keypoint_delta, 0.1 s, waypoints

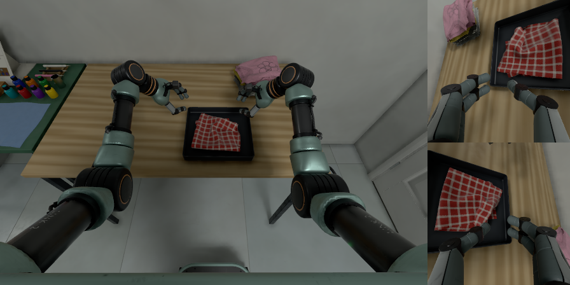R 107 538 558, -53 77 36, 0 -43 90, 29, tips 0 -24 145, 12 23 147, -12 23 146. L -117 538 572, 53 76 36, 1 42 -91, 29, tips 0 24 145, 12 -23 147, -12 -23 147. Base. Head 0 54. Camera 1478, 0 81 58, 100 0 0

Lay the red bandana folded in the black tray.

R485510509504506486516514498t500501500i500500500m500500500 L501501500498503497498499505t500501500i500500500m500500500 B500500500 E500496
